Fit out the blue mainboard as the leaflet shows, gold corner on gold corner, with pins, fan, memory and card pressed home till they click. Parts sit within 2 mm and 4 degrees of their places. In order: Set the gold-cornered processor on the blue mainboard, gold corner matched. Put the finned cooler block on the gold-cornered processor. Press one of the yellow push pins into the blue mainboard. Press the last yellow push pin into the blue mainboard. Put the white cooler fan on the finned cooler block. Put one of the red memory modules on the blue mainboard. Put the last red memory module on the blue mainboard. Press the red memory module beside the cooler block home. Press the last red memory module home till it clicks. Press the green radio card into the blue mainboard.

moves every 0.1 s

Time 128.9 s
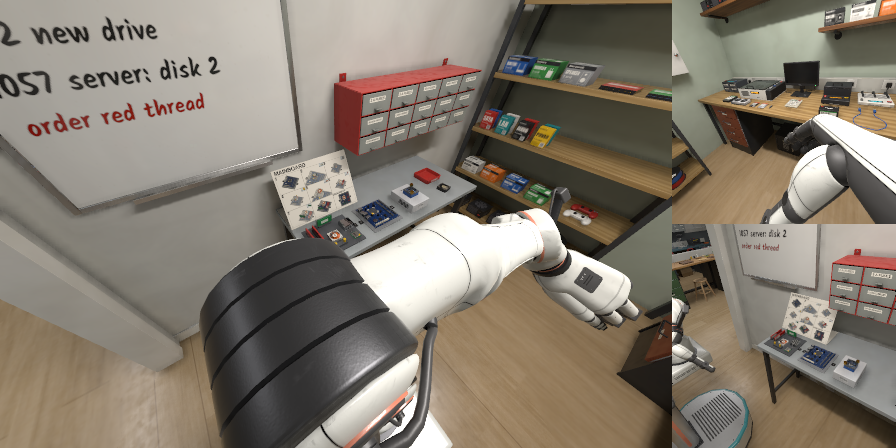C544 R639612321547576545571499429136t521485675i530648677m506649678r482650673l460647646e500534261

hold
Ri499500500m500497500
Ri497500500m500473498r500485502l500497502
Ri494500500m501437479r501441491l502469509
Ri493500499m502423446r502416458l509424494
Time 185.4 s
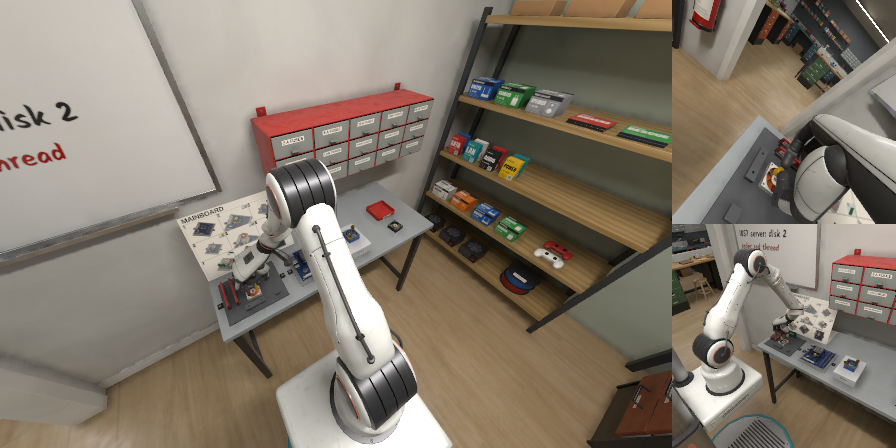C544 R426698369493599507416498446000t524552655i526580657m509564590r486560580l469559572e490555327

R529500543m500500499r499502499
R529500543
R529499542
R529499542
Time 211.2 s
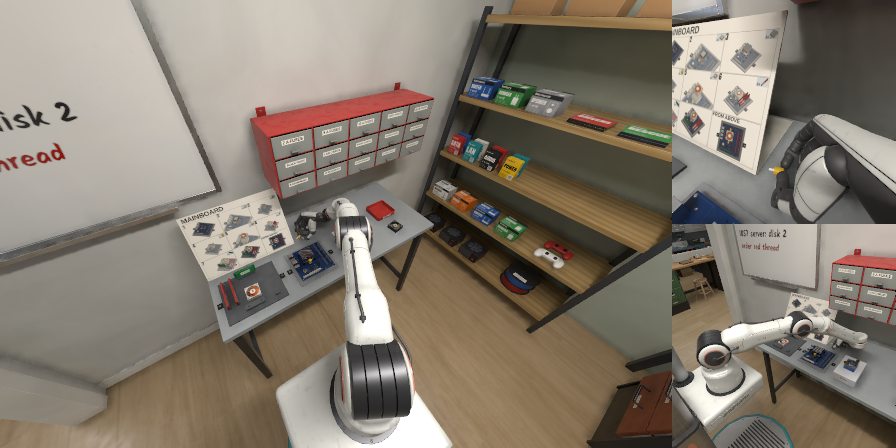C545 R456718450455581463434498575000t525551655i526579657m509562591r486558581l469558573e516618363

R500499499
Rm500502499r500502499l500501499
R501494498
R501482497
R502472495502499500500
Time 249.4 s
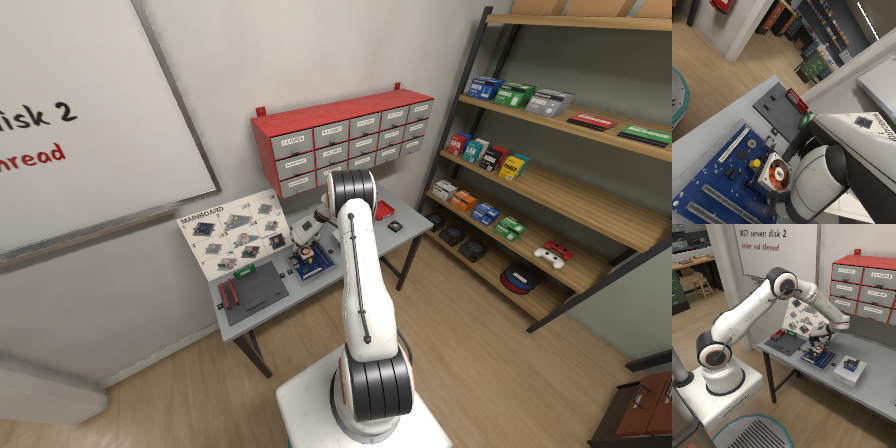C545 R469702414488598516416498446036t519527676i520605678m509564589r486561580l468560572e512571348

R500495499t501493500i501506500m500499506r500497504l501497503
R500491499i501505500m500499508r500496505l500498504
R500486499t502496500i501502500m500499508r500497510l501497508
R500482499t501500500m500500508l501499505
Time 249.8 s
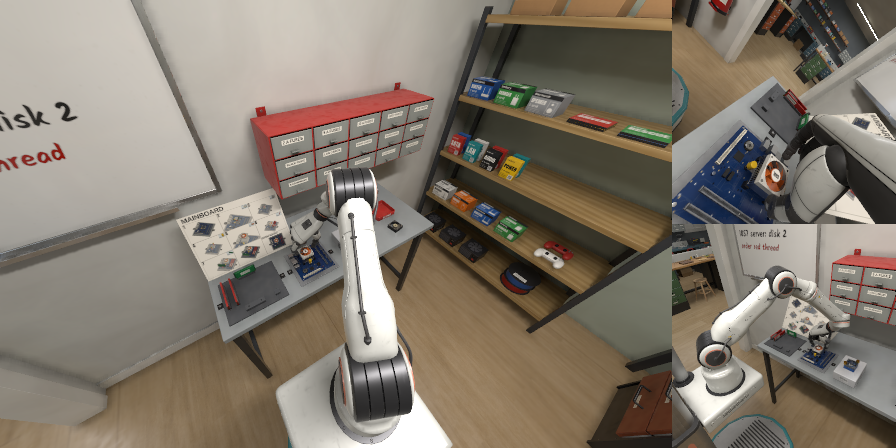C545 R468699414487598516416498446044t521521676i521610678m509563597r486557585l469557577e512570347

R500481499t501502500m500499508r500500506
R500484499r500500503l501500502
R500491499r500500503l501500502
Rm500500501r500500503l500500502
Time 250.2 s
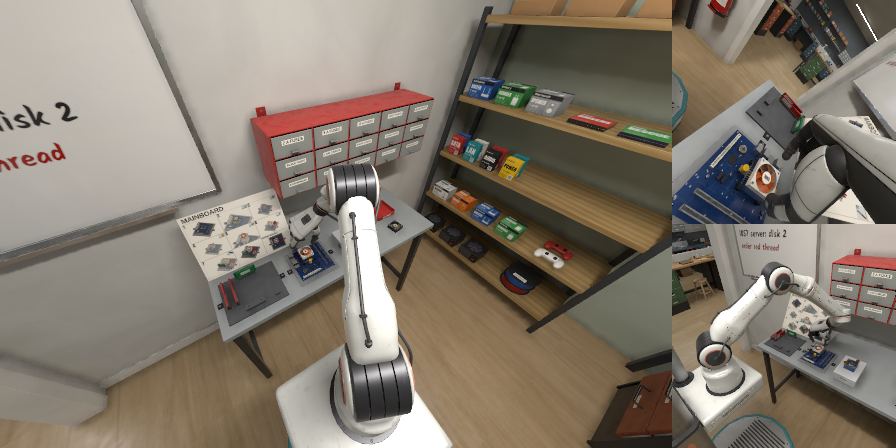C544 R468693414488598516416498446041t521523676i521610678m509562604r486557592l470556581e513566345

Rl500500503
hold
Rm500500501
Rl501499501
R501499500
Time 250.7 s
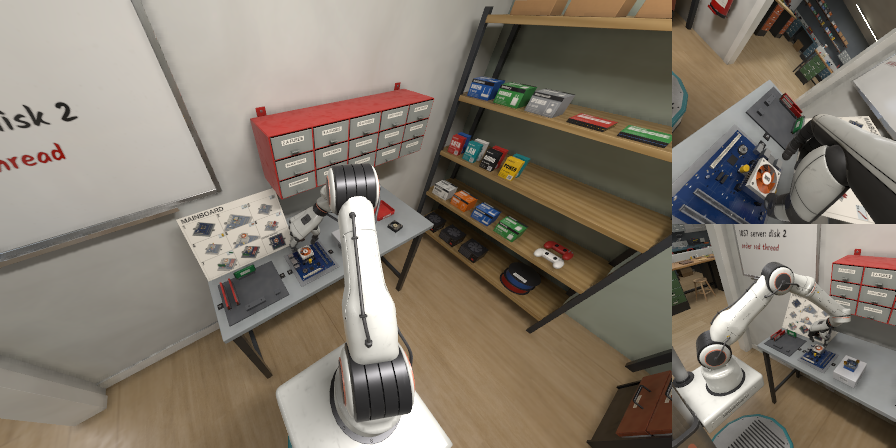C545 R468693414487598516416498446041t522523676i521610678m509562605r486557594l469556584e513566345

R501500500
R501500499
hold
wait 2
Rt500499501i501502501m500500501
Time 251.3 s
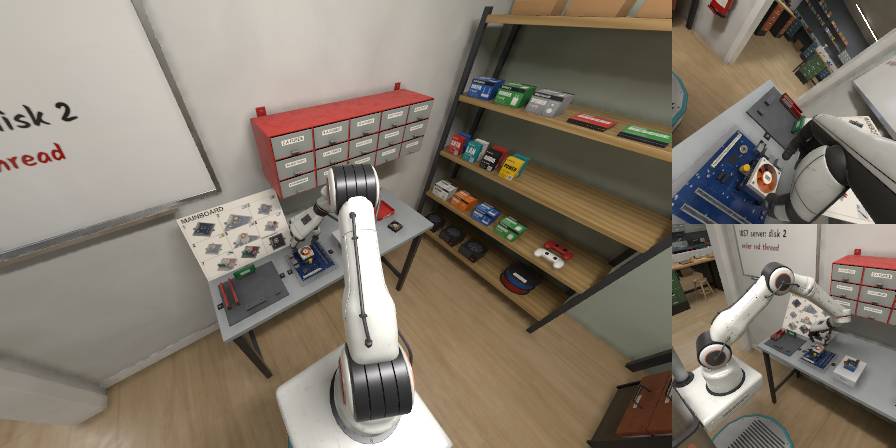C545 R469693414487598516416498446041t522523676i521610678m509562606r486557594l470555585e513566345

Rt500491502i503511503m499501516
Rt500477502i506520503m498518547
Rt500469499i508531499m498561566
Rt500471497i509527497m501580553
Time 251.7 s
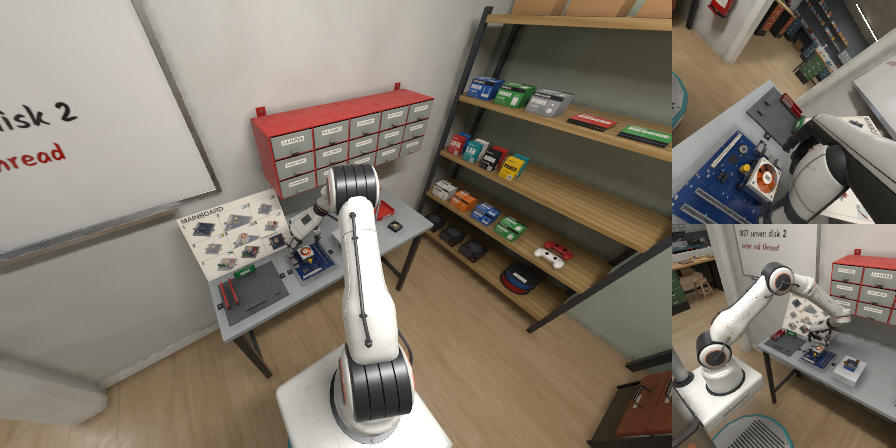C545 R469693414487598516416498446099t522497678i528638680m507597667r486557594l470555585e513566345

Ri507517496m502561523
Rm502534503
Rm501513500
hold
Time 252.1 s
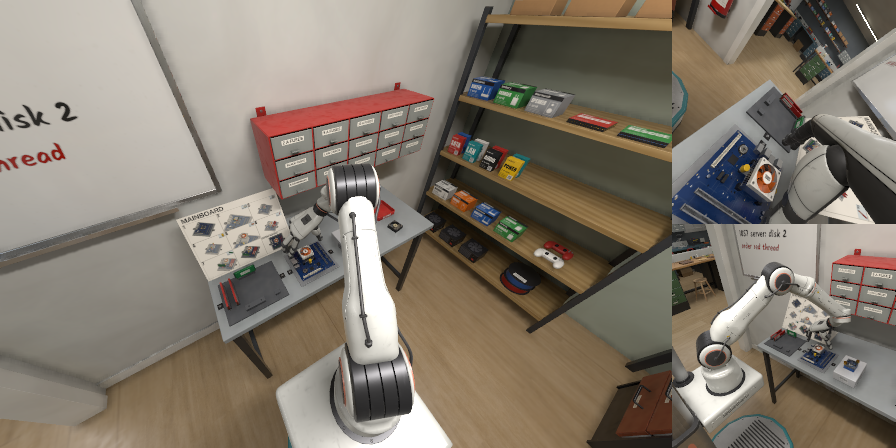C545 R469693414487598516416498446136t521484675i533643679m509647678r486557594l470555585e513566345

R498499497t500507501i500502499m500495500
R488500489t500512501i500496499m500489499
R477501479t500515501i501493499m500489500
R467502471500500501500t500513500m500489500
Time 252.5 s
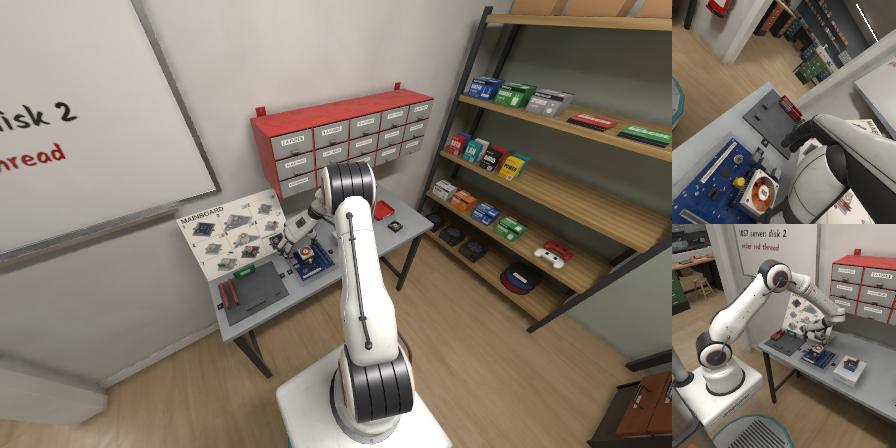C545 R462694409487598516416498446117t522498677i534636679m509638678r486557594l470555585e510564343

R461502466499500502500t500513500i500493499m500487500
R459502464499500502500t500513500i500489500m500488500
R460502465499500502500t500513500i500489500m500488500
R460502465499500503500t500512500i500489500m500488500
